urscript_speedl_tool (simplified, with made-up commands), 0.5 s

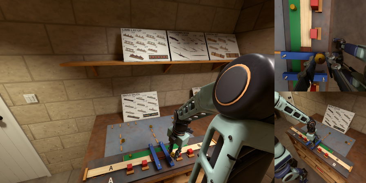R 222 570 371, 0 100 1, 51 1 -86, 28. Base. Camera 691, 0 39 92, 100 0 0

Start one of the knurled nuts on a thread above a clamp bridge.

speedl(in_tool([-0.028, 0.021, 0.020, -0.01, 0.00, -0.17]), a=5)
rq_move(221)
set_base([0.000, 0.000, 0.000])
